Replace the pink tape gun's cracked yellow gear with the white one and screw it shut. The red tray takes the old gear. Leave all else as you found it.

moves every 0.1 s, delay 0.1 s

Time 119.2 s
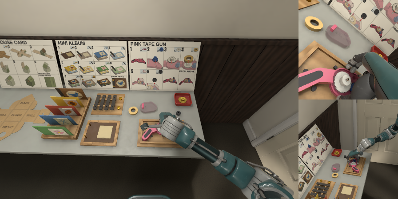C552 R512663331500600500503500600067t515505624i524589625m506586625r490541563l479540557e580622258 E500552

Rm500501500r500500502
Ri500499500m500499500
R498496500
R497482501m500499500
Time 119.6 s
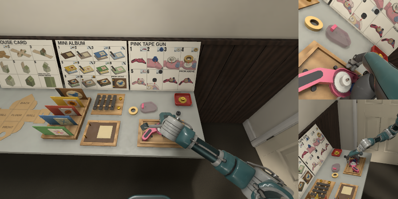C552 R512663331500600500503500600071t515504624i524590625m506590625r490541565l479539559e580622258 E500552

R492470504
R479472514
R466481523
R458491528
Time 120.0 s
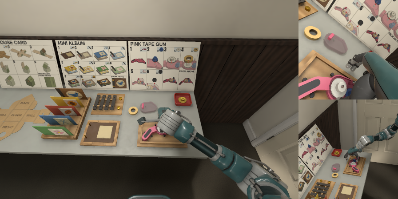C552 R508654334500600500503500600070t515504624i524589625m506590625r490541566l479539559e576622264 E500552

R456497530
R456499530e458497531
R456500530
R456503530
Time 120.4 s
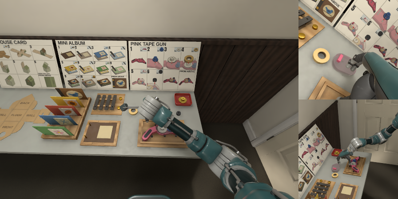C552 R490652347500600499503501600070t515504624i524589625m506590625r490541566l479539559e558623277 E500552

R459508528
R469517521
R480523513
R491516505
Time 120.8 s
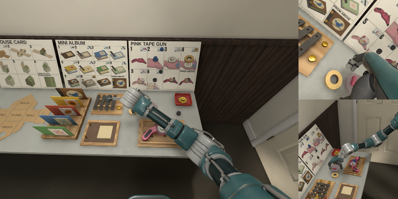C552 R474655358501600499503501600070t515504624i524589625m506590625r490541566l479539559e541620285 E500552

hold
R500501499
hold
R500502499
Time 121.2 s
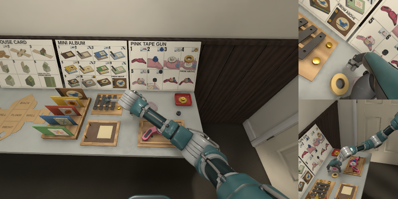C552 R472660360500600500503500600070t515504624i524589625m506590625r490541566l479539559e538620285 E500552

R500508499
R500516499
R499518499
R499514498
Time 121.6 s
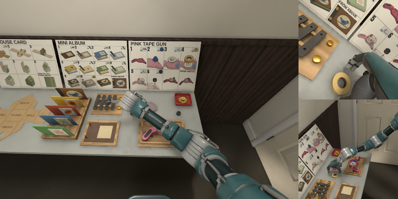C552 R472663360500600500503500600070t515504624i524589625m506590625r490541566l479539559e538621284 E500552

R499507498
R500502499
hold
hold
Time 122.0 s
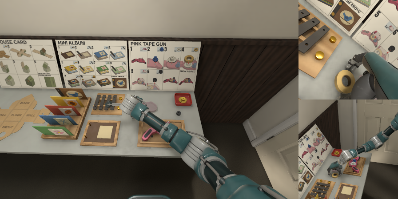C552 R472667360500600500503500600070t515504624i524589625m506590625r490541566l479539559e538622283 E500552

Rt500505501i500497500m500497500
Rt500507501i500495500m500495500
Rt500506500m500495500
Ri500495500m500495500
Rt500503500i500495500m500495500
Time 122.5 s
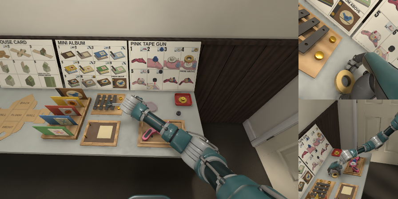C552 R472667360500600500503500600060t515510625i524585625m506585625r490541566l479539559e538622283 E500552

Rt500504500i500495500m500495500
Rt500504500i500495500m500495500
Rt500504500i500495500m500495500
Rt500499500i500495500m500495500
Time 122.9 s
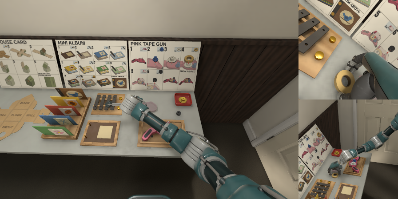C552 R472667360500600500503500600051t515514624i524579625m506579626r490541566l479539559e538622283 E500552

Rt500502500i500499500m500499500
Rt501507499i500499499m500498499r500500499l500500499
Rt501513499i500498500m500497499r500500497l500500497
Rt501513499i499496500m500496499l501500497
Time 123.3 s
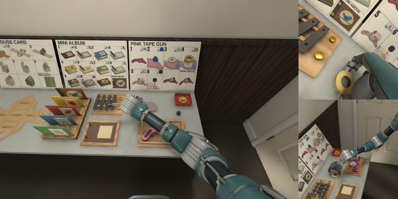C552 R472667360500600500503500600049t515513624i524578625m506577626r490541565l479539559e538622283 E500552

Rt501512499i499493500m500494499r500500497
Ri499492499m500493499r499500497l501501498
Rl500500498
Rr500500497l500500498
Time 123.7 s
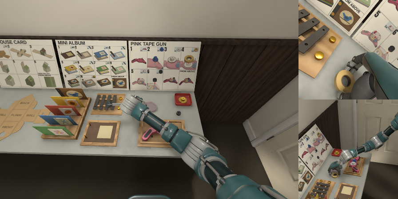C552 R472667360500600500503500600047t515515624i524578626m506577626r490541561l479540555e538622283 E500552

R499496499t500512498m500494498r500501497l500500498
R500483498e504495506
R504469496r500501497l500501498
R514465489
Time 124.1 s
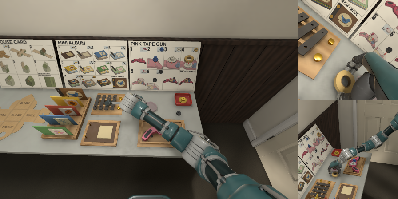C552 R472662360500600500503500600047t515515624i524577625m506577625r490541558l479540553e538621284 E500552

R525468481
R535480473i500494499r500501499l500501499
R542492469
R545498467500500499500e546504475
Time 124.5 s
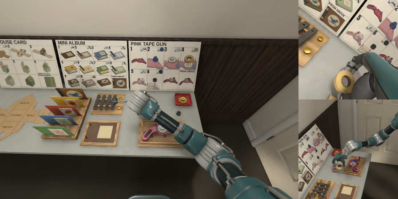C552 R484651351500600500503500600047t515515624i524577625m506577625r490542556l478541551e549622281 E500552

R545500466e547500473
R544501466e547498470
R542503468e544496469
R534508474e536495472
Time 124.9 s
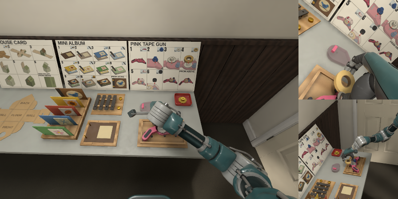C552 R503651337500600501503499600047t515515624i524577625m506577625r490542556l478542551e569623269 E500552

R523512481
R511509490
hold
hold
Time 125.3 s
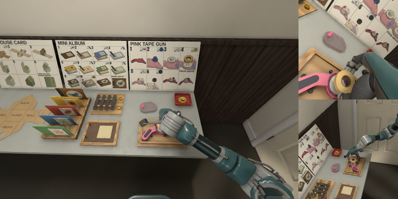C552 R512655331500600501503499600047t515515624i524577625m506577625r490542556l478542551e580621260 E500552

hold
hold
R499501499
hold
R499502499
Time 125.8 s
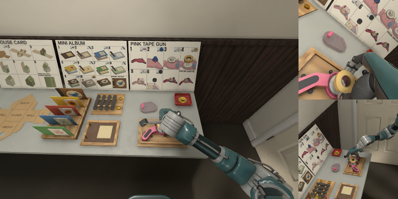C552 R512655331500600500503500600047t515515624i524577625m506577625r490542556l478542551e580621260 E500552

R500502499
R500504499
R499504499
R498505499
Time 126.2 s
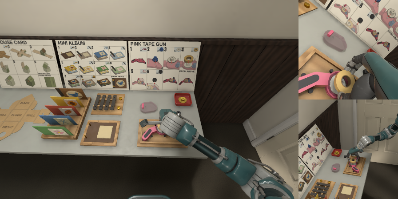C552 R512657331501600500503500600047t515515624i524577625m506577625r490542556l478542551e580621260 E500552

R499505499
R499505499
R500505499
R499505499
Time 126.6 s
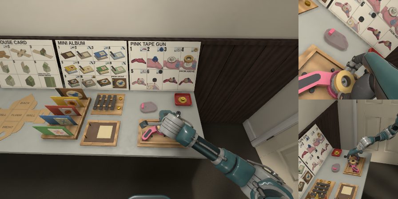C552 R512659331501600500503500600047t515515624i524577625m506577625r490542556l478542551e580622259 E500552

R499505499
R499505499
R499505500
R499504500
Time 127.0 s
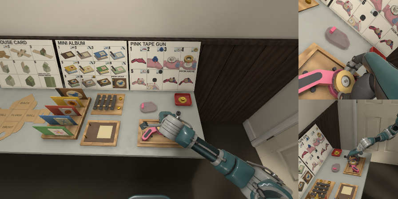C552 R512661331500600500503500600047t515515624i524577625m506577625r490542556l478542551e579622258 E500552

R499504499
R500503499
R500502499
R499502499
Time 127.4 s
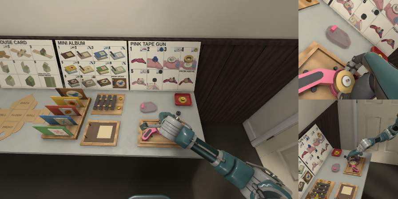C552 R512663331500600500503500600047t515515624i524577625m506577625r490542556l478542551e579622258 E500552

R499502499
R499500499
Rt502513498i499494499m500495499
hold
hold
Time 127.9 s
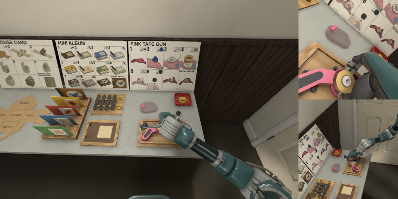C552 R512663331500600500503500600047t515515624i524577625m506577625r490542556l478542551e579623258 E500552

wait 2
Rt501512499
Rt500506500i499497500m500498500
Rt500499500i500501500m500501500
hold
Rt500499500i500502500m500502500
Rt500498500i500502500m500502500
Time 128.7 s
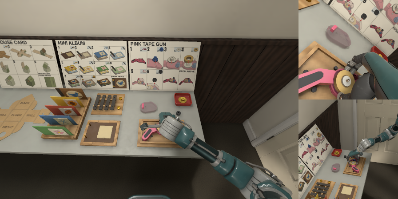C552 R512663331500600500503500600050t515513624i524578625m506578625r490542556l478542551e579623258 E500552

Rt500497500i500504500m500503500
R499499499t500492500i500510500m500509500r500498503l500500502
Rt500487500i500514500m500516500r500498506l500499503
Rt500486500i500515500m500521499r500498506l501497504
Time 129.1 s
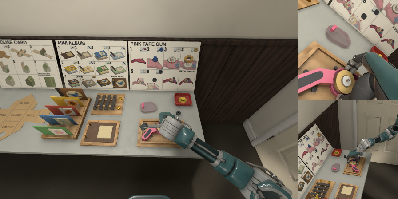C552 R512663331500600500503500600062t515508624i524585625m506584625r490541558l478542552e579623258 E500552

Rt500491500m500514499r500500503l501498505
Rm500504500r500500502l500500503
Rr500500502l500500503
Rm500497501
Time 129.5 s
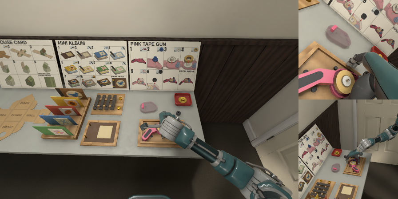C552 R512663331500600500503500600088t515496624i524598625m506600625r490540563l478540557e579623257 E500552

Rr500500502l501499502
R499490500r500500502
R498476502500499500500
R493471512500497500500
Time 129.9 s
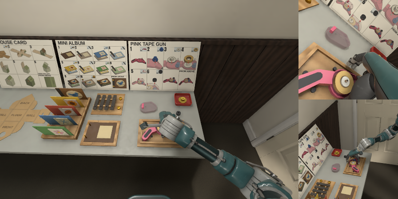C552 R512660331500600500503500600086t515496624i524598625m506597626r490540565l479539559e579622258 E500552

R485476525500495500500
R479485537500494500500
R475492544500494500500
R474498546500494500500
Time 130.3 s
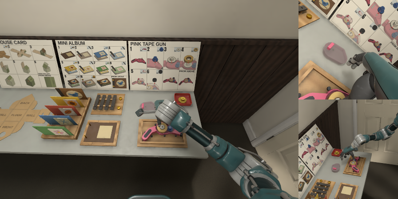C552 R505652344500600500495500600086t515496624i524598625m506597626r490540566l479539559e574621268 E500552

R475500546501494500500e474490533
R478506540501494500500
R482513532501494501500
R488514520
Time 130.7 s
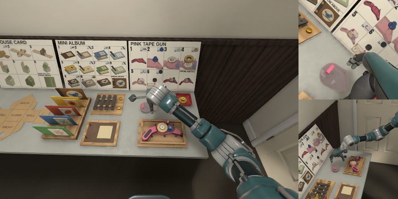C552 R496653362501600500486500599086t515496624i524598625m506597626r490540566l479539559e562617282 E500552

R495507508501499500500
hold
hold
hold
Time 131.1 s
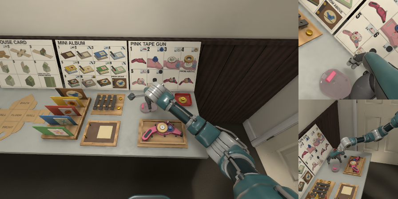C552 R494656366500600500484500599086t515496624i524598625m506597626r490540566l479539559e559617284 E500552

hold
R499510498500499500500
R499521497500498500500
R499525497
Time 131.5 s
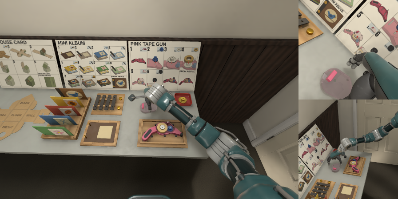C552 R494659366500600500483500599086t515496624i524598625m506597626r490540566l479539559e559617284 E500552

R499520499
R499512499
hold
hold
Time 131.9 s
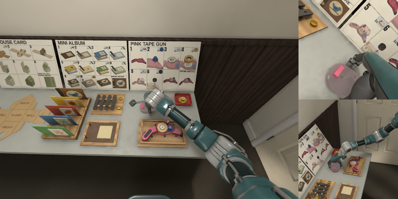C552 R494666365500600500482500598086t515496624i524598625m506597626r490540566l479539559e558619282 E500552

hold
Rt500505500i500494500m500496500
hold
Rt500505500i500495500m500496500
Rt500505500i500494500m500495500
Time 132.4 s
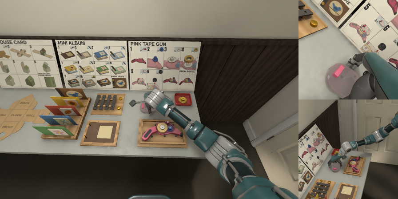C552 R494666365500600500482500598078t515501624i524592625m506594626r490540566l479539559e558619282 E500552

Rt500505500i500494500m500495500
Rt500505500i500494500m500495500
Rt500505500i500494500m500495500
Rt499500500i500499500m500495500
